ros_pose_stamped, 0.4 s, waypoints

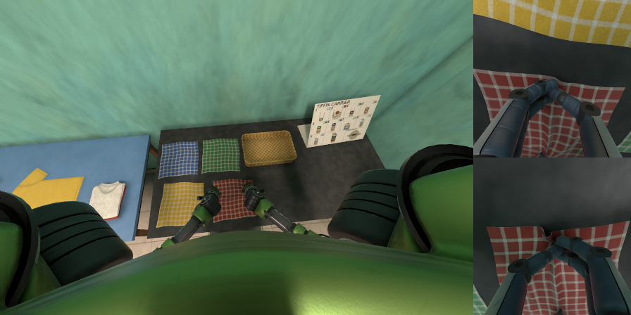R 286 -99 16, 0 0 -100, -100 0 0, 0, tips 0 7 139, 12 14 144, -12 11 144. L 283 96 16, 0 0 -100, 100 0 0, 0, tips 0 2 143, 12 0 146, -12 0 146. Base. Camera 91 -7 962, 43 -5 -90, -11 -99 0
right_pose: {position: {x: 0.2864, y: -0.0991, z: 0.0164}, orientation: {x: 0.709, y: -0.705, z: 0.002, w: 0.000}}
right_gripper: {position: 0.0000}
right_thumb: {thumb_x: 0.0000, thumb_y: 0.0068, thumb_z: 0.1393}
right_index: {index_x: 0.0115, index_y: 0.0145, index_z: 0.1443}
right_middle: {middle_x: -0.0115, middle_y: 0.0110, middle_z: 0.1442}
left_pose: {position: {x: 0.2833, y: 0.0961, z: 0.0164}, orientation: {x: -0.706, y: -0.709, z: 0.000, w: 0.001}}
left_gripper: {position: 0.0000}
left_thumb: {thumb_x: 0.0000, thumb_y: 0.0016, thumb_z: 0.1433}
left_index: {index_x: 0.0115, index_y: 0.0000, index_z: 0.1460}
left_middle: {middle_x: -0.0115, middle_y: -0.0004, middle_z: 0.1456}
base: {forward: 0.0000, left: 0.0000, turn_left: 0.000}

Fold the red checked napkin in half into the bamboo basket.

right_pose: {position: {x: 0.2863, y: -0.0989, z: 0.0223}, orientation: {x: 0.709, y: -0.706, z: 0.002, w: 0.001}}
right_thumb: {thumb_x: 0.0000, thumb_y: 0.0178, thumb_z: 0.1323}
right_index: {index_x: 0.0115, index_y: 0.0021, index_z: 0.1396}
right_middle: {middle_x: -0.0115, middle_y: -0.0016, middle_z: 0.1391}
left_pose: {position: {x: 0.2841, y: 0.0925, z: 0.0252}, orientation: {x: -0.706, y: -0.708, z: 0.001, w: 0.000}}
left_gripper: {position: 0.0541}
left_thumb: {thumb_x: 0.0000, thumb_y: 0.0396, thumb_z: 0.1462}
left_index: {index_x: 0.0115, index_y: -0.0379, index_z: 0.1473}
left_middle: {middle_x: -0.0115, middle_y: -0.0371, middle_z: 0.1475}
base: {forward: -0.0001, left: -0.0001, turn_left: 0.000}
